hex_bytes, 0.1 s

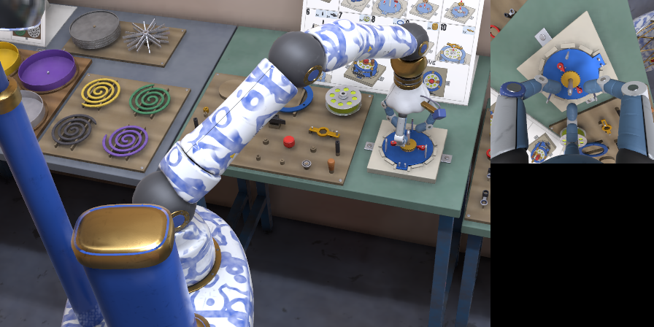R 225 1262 1294, 2 100 0, -99 2 -12, 38, tips 0 -27 133, 24 13 133, -24 13 133. Base. Camera 1317, -7 71 70, 99 10 0

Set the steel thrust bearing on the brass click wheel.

7FD89C787800800800C5F8008168067E77F08068137F7806800800800
